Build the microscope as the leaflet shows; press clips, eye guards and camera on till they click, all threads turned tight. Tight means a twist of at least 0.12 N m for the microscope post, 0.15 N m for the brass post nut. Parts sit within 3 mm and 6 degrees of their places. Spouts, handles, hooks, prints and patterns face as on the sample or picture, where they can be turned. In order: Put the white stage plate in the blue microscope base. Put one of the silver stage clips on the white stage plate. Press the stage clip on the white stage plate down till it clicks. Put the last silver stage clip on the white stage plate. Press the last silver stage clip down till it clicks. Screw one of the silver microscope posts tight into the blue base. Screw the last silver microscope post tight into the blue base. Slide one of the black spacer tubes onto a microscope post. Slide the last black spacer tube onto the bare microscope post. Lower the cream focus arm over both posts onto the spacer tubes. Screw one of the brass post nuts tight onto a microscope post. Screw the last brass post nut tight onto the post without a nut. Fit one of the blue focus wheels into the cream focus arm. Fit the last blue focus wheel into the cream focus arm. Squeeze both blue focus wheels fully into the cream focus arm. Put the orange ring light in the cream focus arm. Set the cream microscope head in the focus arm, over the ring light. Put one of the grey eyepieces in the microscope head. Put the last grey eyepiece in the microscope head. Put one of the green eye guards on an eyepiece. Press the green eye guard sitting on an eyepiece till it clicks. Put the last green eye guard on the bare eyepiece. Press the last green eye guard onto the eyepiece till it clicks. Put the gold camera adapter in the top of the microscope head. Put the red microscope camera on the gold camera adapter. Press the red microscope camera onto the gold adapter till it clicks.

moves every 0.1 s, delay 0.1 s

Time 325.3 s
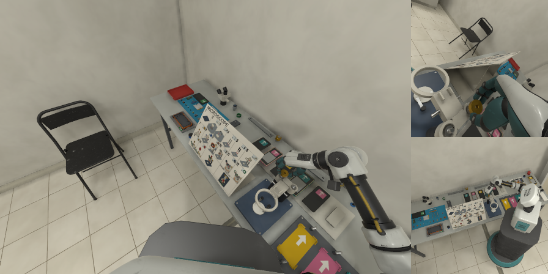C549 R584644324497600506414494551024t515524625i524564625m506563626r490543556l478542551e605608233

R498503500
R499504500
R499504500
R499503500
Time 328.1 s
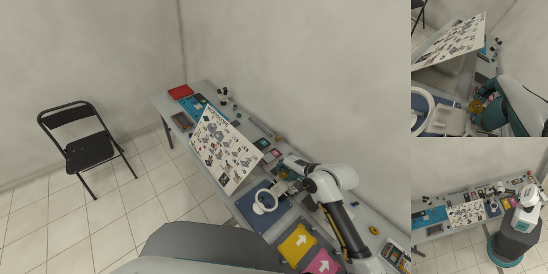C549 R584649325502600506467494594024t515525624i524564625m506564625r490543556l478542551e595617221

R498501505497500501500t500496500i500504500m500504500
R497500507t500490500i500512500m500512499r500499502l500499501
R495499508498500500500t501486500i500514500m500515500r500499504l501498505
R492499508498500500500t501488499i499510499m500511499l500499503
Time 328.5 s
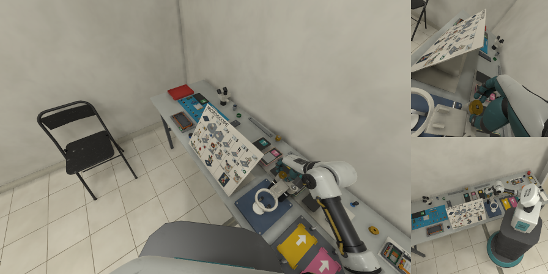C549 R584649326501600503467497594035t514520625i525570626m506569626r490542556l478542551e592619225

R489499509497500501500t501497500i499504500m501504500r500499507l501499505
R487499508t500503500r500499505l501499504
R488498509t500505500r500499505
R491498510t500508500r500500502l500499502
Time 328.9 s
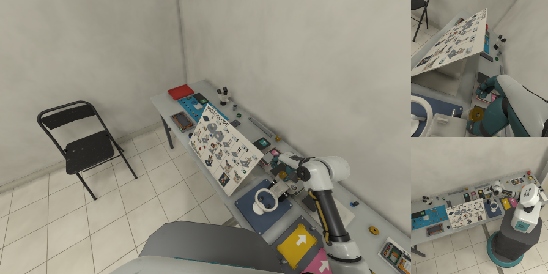C549 R580649329500600500467500594057t515508624i524580626m506579626r490541564l479539558e584625232

R494498511t499510500
R498498513t498512500r500500501l500500501
R501498513t496513500
R506498512t493512499
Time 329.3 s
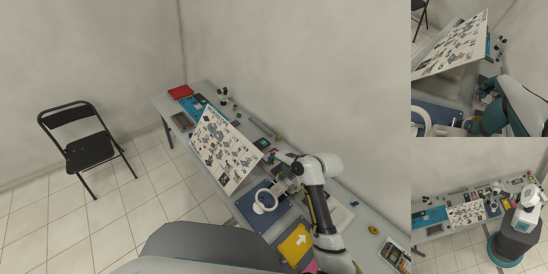C549 R578649332499600500467500594055t520509625i524579626m507579626r490540566l478539559e580626236

R510499510t491508499
R513499506t488504499
R513499502t489498500
R511499497t492493500
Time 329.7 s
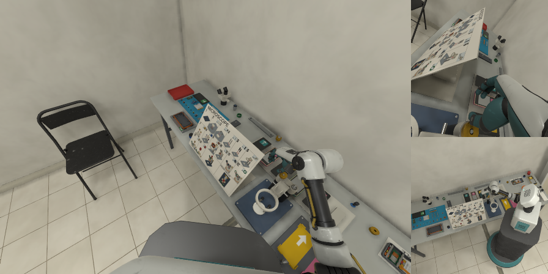C549 R582649335499600500467500594039t515526623i524579626m507579626r490540566l478539559e583625238

R509499493t496490501
R506499490t499489501
R503499489t502489501
R499499488t505490501
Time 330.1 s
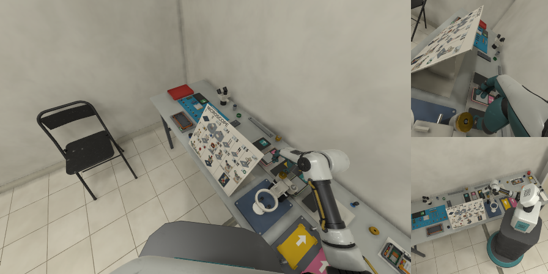C549 R585649333500600500467500594045t507519624i524579626m507579626r490540566l478539559e587622235

R496499488t507492500
R493499490t509494500
R491498492t509497500
R489498495t508501501
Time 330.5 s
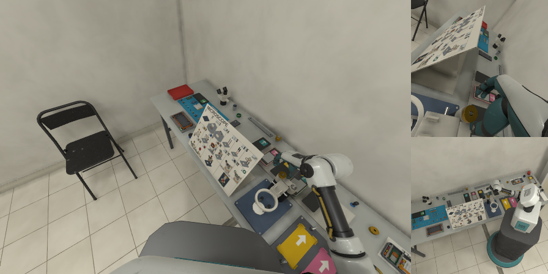C549 R584649330500600500467500594056t511508624i524579626m507579626r490540566l478539559e588622231

R488498498t507504501
R488499503t504505501
R489499506t502507500
R491499509t500507500
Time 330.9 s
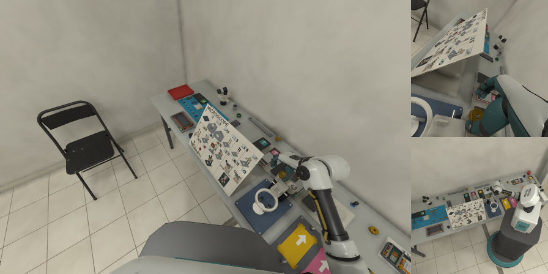C549 R580649329500600500467500594056t519508625i524579626m507579626r490540566l478539559e584625232

R494499510t498508500
R498499512t496507500
R502498512t495507499
R506499511t493507499
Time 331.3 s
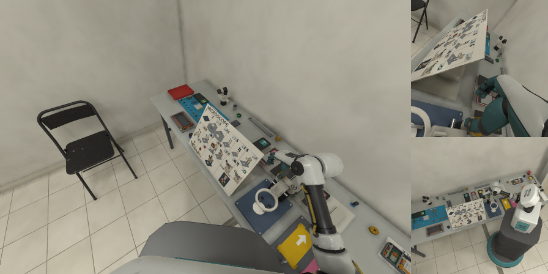C549 R578649332499600500467500594052t521512625i524579626m507579626r490540566l478539559e580626235

R510499509t491505499
R512499505t489501500
R513499501t489496500
R512500497t491492500
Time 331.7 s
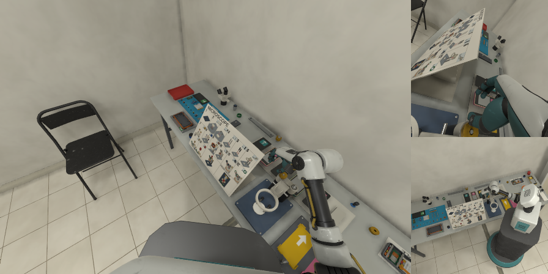C549 R581649335499600500467500595040t518524623i524579626m507579626r490540566l478539559e582626238

R510500493t494489501
R507500490t497488501
R504500488t501487501
R499500488t504489501
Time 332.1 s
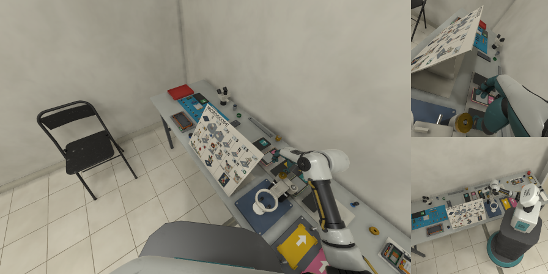C549 R585649333500600500467500594046t507518624i524579626m507579626r490540566l478539559e587622234

R496499488t506492501
R493499490t507496501
R491498492t508500500
R490499496t507502500
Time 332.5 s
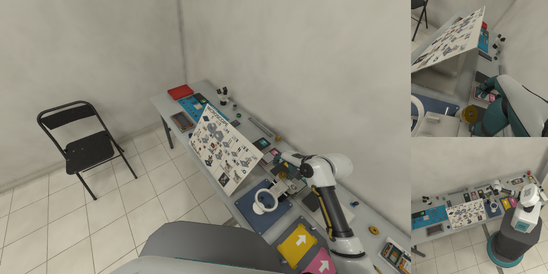C549 R584649330500600500467500594057t512507624i524579626m507579626r490540566l478539559e588622231

R489499499t505505500
R489499503t503506500
R489499505t501507500
R491498509t500508500
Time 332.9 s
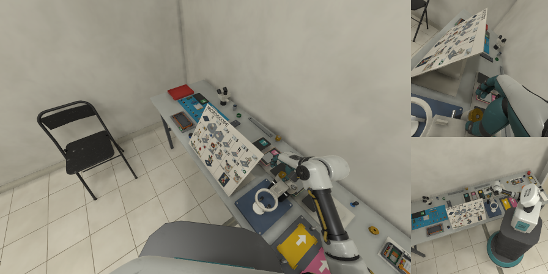C549 R580649329500600500467500594057t517507624i524579626m507579626r490540566l478539559e584625232

R494498511t499510500
R498498512t498511500
R502499512t496511499
R506499511t494508499
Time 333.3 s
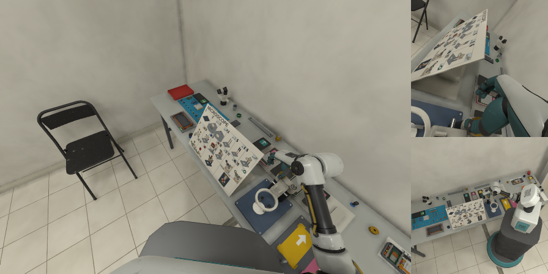C549 R578649332499600500467500594051t521514625i524579626m507579626r490540566l478539559e580626236

R509499509t491506499
R512499506t489502500
R513499502t490497500
R512500497t492493501
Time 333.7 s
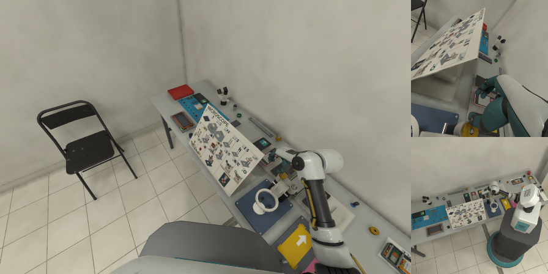C549 R581649335499600500467500595040t517524623i524579626m507579626r490540566l478539559e582625238

R509500494t495490501
R505500494t498489501
Rt501488501
Rt504488501
